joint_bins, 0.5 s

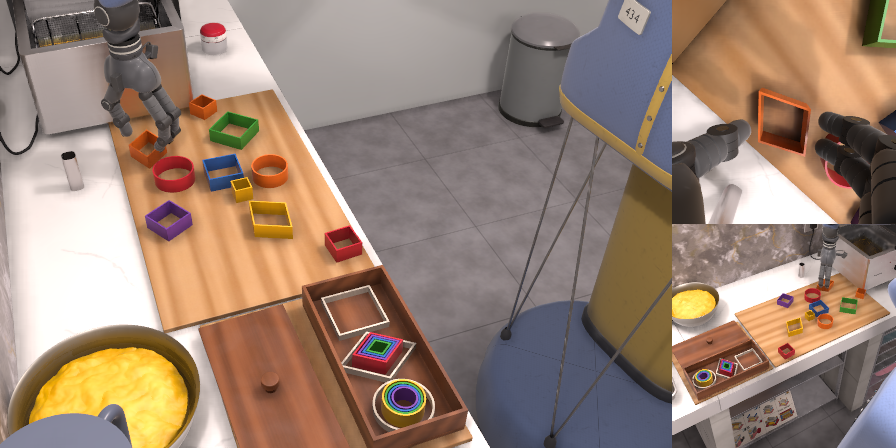R joints 109 46 -129 73 -69 20 -10, 874 -544 65, -2 1 -100, -60 80 2, 68, tips 0 -46 177, 15 44 178, -15 45 178. Torso joints 643. Base. Camera 1139 753 958, -35 -66 -67, -88 47 0

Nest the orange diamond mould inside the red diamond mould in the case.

120 130 137 126 126 123 127 82 128 135 128 128 123 128 128 123 128 127 128 128 128
